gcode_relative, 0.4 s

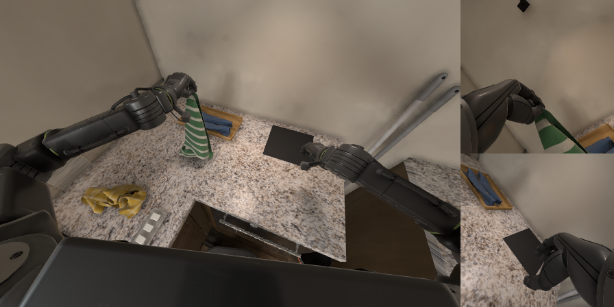R 451 -227 1141, 10 0 -100, 100 0 10, 39, tips 12 14 105, 18 66 105, 3 65 105, -10 66 102, -23 68 92. L 573 178 1310, 66 -14 -74, -73 14 -67, 0, tips 14 -44 101, 19 -47 106, 3 -46 105, -10 -41 102, -23 -43 92. Base. Head 6 54. Camera 126 8 1605, 58 6 -81, 10 -100 0

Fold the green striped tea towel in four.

T1 G91 G1 X0.0 Y0.0 Z0.0 A0.0 B0.0 C0.0 S39.6
T2 G91 G1 X2.6 Y-45.3 Z28.8 A-0.5 B-1.8 C-0.5 S0.0
